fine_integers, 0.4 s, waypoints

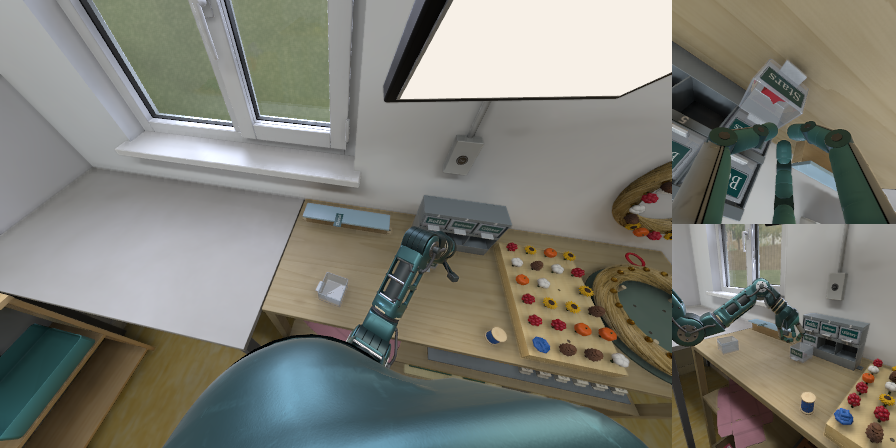R 393 -424 93, 45 -24 -86, 41 91 -4, 13, tips 0 -17 151, 12 7 150, -12 7 150. Base. Camera 101 -25 732, 59 -21 -78, -33 -94 0
39295,-42435,9257,5333,25639,-2014,1337,0,-1746,15052,1183,683,15017,-1199,692,15038,0,0,0

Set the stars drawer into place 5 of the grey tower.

39357,-41211,7667,6478,23757,-2293,2178,0,-1930,15240,1652,938,15241,-1687,959,15256,-18,1,-7
